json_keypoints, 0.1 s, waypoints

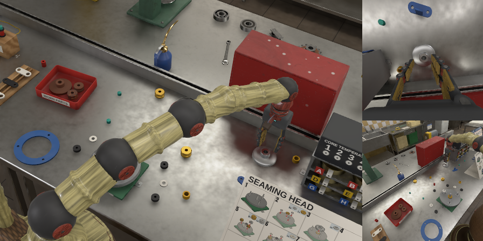R 848 -177 89, 0 1 -100, -14 99 1, 52. Base. Camera -287 -689 1467, 52 44 -73, 68 -73 5
{"arm": {"points": [848.0, -178.0, 209.1, 852.9, -212.7, 88.9, 842.5, -141.6, 89.4]}, "base": [0.0, 0.0, 0.000]}

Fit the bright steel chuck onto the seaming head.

{"arm": {"points": [847.5, -175.6, 208.2, 852.3, -210.4, 87.9, 842.0, -139.3, 88.4]}, "base": [0.6, -0.2, 0.000]}
